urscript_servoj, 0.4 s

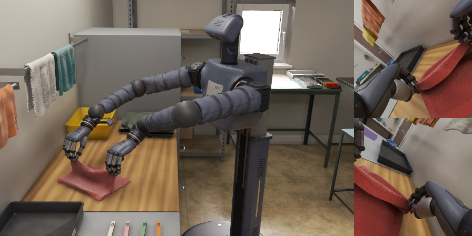R joints 71 36 -82 75 71 -28 6, 707 -128 83, 24 17 -95, 78 55 30, 0, tips 17 45 121, 22 60 125, 4 59 125, -13 54 121, -27 55 110. L joints 90 14 -114 98 35 -88 118, 593 50 83, 27 11 -96, -89 -35 -29, 0, tips 16 -42 123, 21 -58 125, 4 -55 125, -13 -51 122, -28 -53 109. Torso joints 672. Base. Camera 883 1256 731, -40 -85 -33, -91 42 1
servoj([1.2339, 0.6358, -1.4306, 1.3021, 1.2401, -0.4926, 0.1040]) # right
rq_move(255) # right
set_thumb([0.017, 0.045, 0.121]) # right
set_index([0.022, 0.060, 0.125]) # right
set_middle([0.004, 0.059, 0.125]) # right
set_ring([-0.013, 0.054, 0.121]) # right
set_little([-0.027, 0.055, 0.110]) # right
servoj([1.5713, 0.2454, -1.9853, 1.7107, 0.6171, -1.5400, 2.0620]) # left
rq_move(255) # left
set_thumb([0.016, -0.042, 0.123]) # left
set_index([0.021, -0.058, 0.125]) # left
set_middle([0.004, -0.055, 0.125]) # left
set_ring([-0.013, -0.051, 0.122]) # left
set_little([-0.028, -0.053, 0.109]) # left
set_torso([0.672])
set_base([0.000, 0.000, 0.0000])

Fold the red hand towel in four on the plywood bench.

servoj([1.2128, 0.6538, -1.4668, 1.3047, 1.3010, -0.5308, 0.0335]) # right
set_thumb([0.018, 0.066, 0.111]) # right
set_index([0.020, 0.044, 0.119]) # right
set_middle([0.004, 0.051, 0.122]) # right
set_ring([-0.013, 0.055, 0.121]) # right
servoj([1.4983, 0.2119, -1.9676, 1.6764, 0.6589, -1.5441, 2.0883]) # left
set_thumb([0.018, -0.067, 0.110]) # left
set_index([0.020, -0.040, 0.118]) # left
set_middle([0.004, -0.048, 0.121]) # left
set_base([0.000, 0.000, 0.0003])
